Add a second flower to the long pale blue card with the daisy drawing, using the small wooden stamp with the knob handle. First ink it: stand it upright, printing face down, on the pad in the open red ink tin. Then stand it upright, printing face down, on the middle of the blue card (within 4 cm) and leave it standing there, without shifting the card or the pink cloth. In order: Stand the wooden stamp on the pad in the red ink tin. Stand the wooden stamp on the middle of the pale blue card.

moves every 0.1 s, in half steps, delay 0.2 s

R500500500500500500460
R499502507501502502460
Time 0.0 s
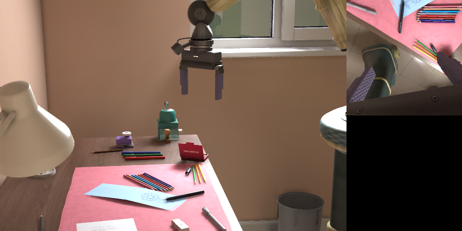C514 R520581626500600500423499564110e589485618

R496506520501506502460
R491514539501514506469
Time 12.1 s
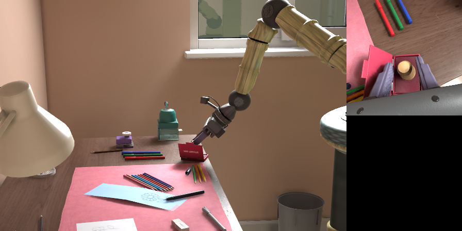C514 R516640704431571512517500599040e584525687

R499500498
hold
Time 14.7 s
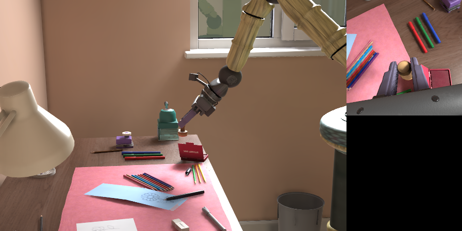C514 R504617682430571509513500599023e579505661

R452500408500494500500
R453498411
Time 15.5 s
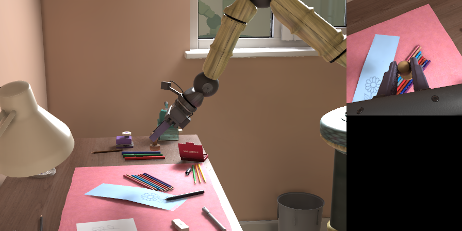C514 R482616642430571504506500600023e564507632

R452514414
R458530420501498502500
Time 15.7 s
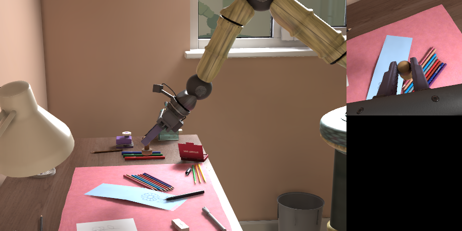C514 R477617631430571503505500600023e562509624

R470556443501496502500
R482574471500498500500
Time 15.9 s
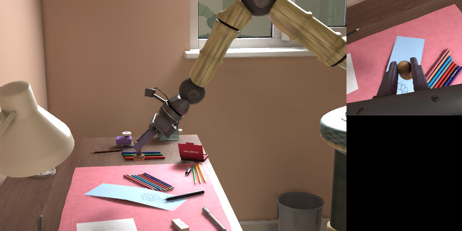C514 R472619621430571503504500600023e559512616

R492572493
R498560496
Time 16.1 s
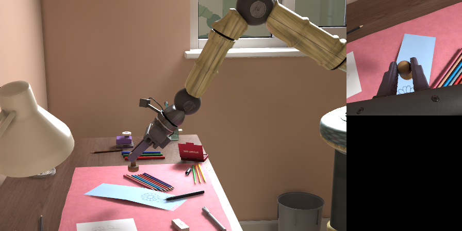C514 R469626616429571502503499600023e555517610

R503538501
R501522502
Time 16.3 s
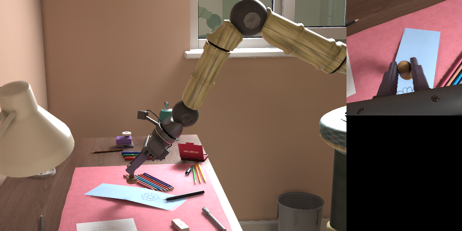C514 R468634615430571502503500600023e552524609

R501512502
R501502502
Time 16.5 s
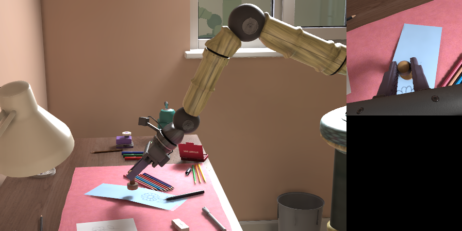C514 R468637615429571502503500600023e550528608

hold
hold
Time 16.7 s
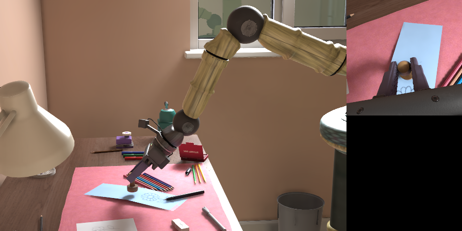C514 R468638615429571502503500600023e549529608

R500500500
hold
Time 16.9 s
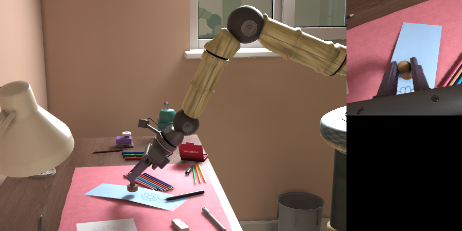C514 R468638615429571502503500600023e549529608

R501500502
R503498501
hold
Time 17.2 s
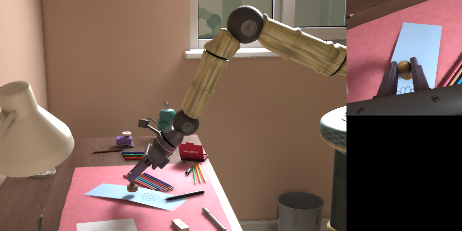C514 R468638615430571502503500600023e549529608

hold
R500500500
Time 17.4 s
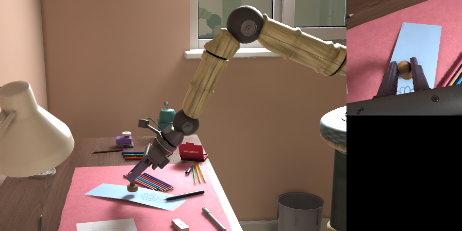C514 R468638615430571502503500600023e549529608

hold
R501502502
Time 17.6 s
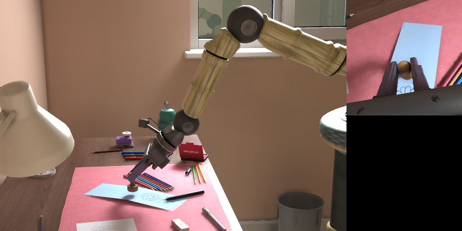C514 R468638615430571502503500600023e549529608

R501506497
R500510496
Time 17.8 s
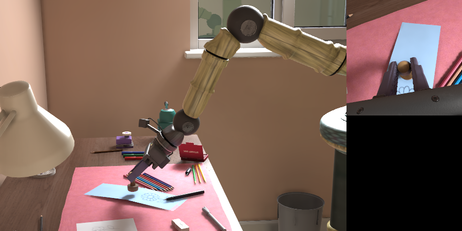C514 R469638616429571502503500600023e549529609

R501510497
R500510500
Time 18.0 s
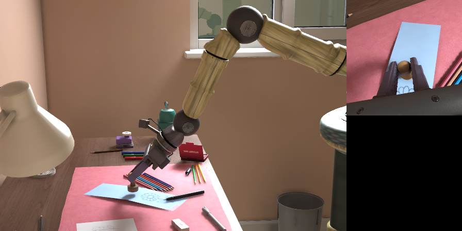C514 R469639616429571502503500600023e549529609

R500510500
R500510500
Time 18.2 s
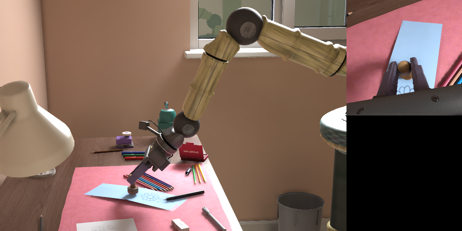C514 R469640615429571502503500600023e549530608

R501510502
R499510503
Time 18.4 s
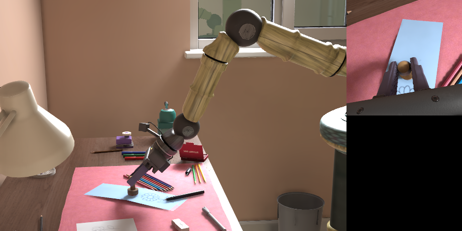C514 R469641615430571502503500600023e548531608

R499508503
R503500501
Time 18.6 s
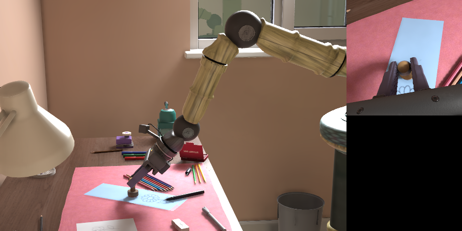C514 R469643615430571502503500600023e548532608

hold
R500500500
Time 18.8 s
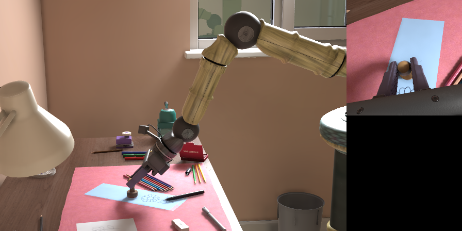C514 R468643615429570502503500600023e548533608

R498500501
hold
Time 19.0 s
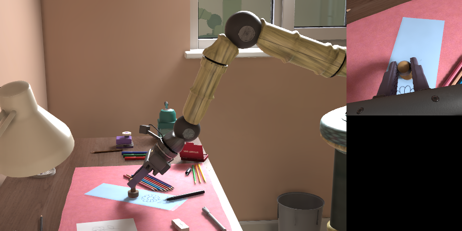C514 R469643615429571502503500600023e548532608

hold
R499500503500500500523
